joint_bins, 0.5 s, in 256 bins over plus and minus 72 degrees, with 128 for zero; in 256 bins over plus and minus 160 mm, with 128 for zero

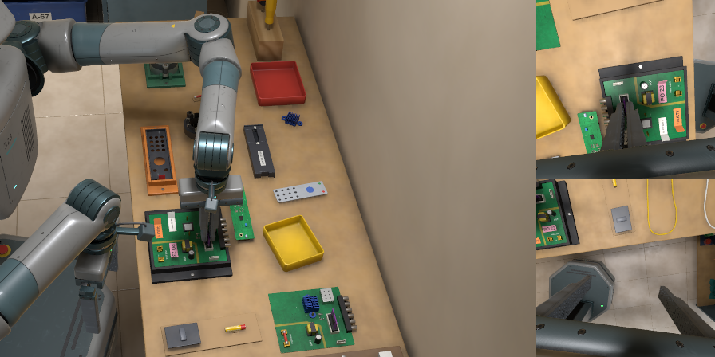R joints 136 67 -108 131 -61 98 -117, 394 -344 951, 0 0 -100, 0 -100 0, 128. L joints 101 7 -93 93 -79 88 -168, 553 -74 834, 0 0 -100, -96 -29 0, 6. Torso joints 503. Camera 670 -1150 2207, 0 68 -73, 99 11 10

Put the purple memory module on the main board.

128 128 128 127 128 128 128 255 126 128 126 128 126 126 128 0 128
